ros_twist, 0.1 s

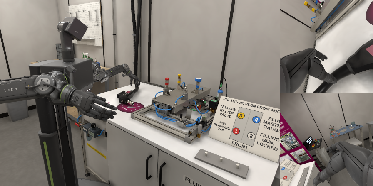R 453 -410 404, 67 60 -43, 67 -74 0, 81, tips 13 -10 103, 18 89 104, 3 90 105, -11 90 102, -24 88 86. L 220 802 106, -2 24 -97, -100 -9 0, 65, tips 13 -5 107, 17 -80 107, 4 -86 106, -11 -83 102, -24 -84 88. Base. Camera 690 -956 650, -22 92 -33, 97 23 0

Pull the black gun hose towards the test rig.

right_twist: {linear: {x: 0.000, y: 0.000, z: 0.000}, angular: {x: 0.00, y: 0.00, z: 0.00}}
right_gripper: {position: 0.081}
right_thumb: {thumb_x: 0.000, thumb_y: 0.000, thumb_z: 0.000}
right_index: {index_x: 0.000, index_y: 0.000, index_z: 0.000}
right_middle: {middle_x: 0.000, middle_y: 0.000, middle_z: 0.000}
right_ring: {ring_x: 0.000, ring_y: 0.000, ring_z: 0.000}
right_little: {little_x: 0.000, little_y: 0.000, little_z: 0.000}
left_twist: {linear: {x: -0.003, y: -0.011, z: -0.115}, angular: {x: 0.00, y: 0.00, z: 0.00}}
left_gripper: {position: 0.066}
left_thumb: {thumb_x: 0.000, thumb_y: -0.012, thumb_z: -0.002}
left_index: {index_x: 0.000, index_y: 0.039, index_z: -0.001}
left_middle: {middle_x: 0.000, middle_y: 0.047, middle_z: -0.002}
left_ring: {ring_x: 0.000, ring_y: 0.028, ring_z: 0.000}
left_little: {little_x: 0.005, little_y: 0.026, little_z: 0.011}
cmd_vel: {linear: {x: 0.000, y: 0.000}, angular: {z: 0.00}}
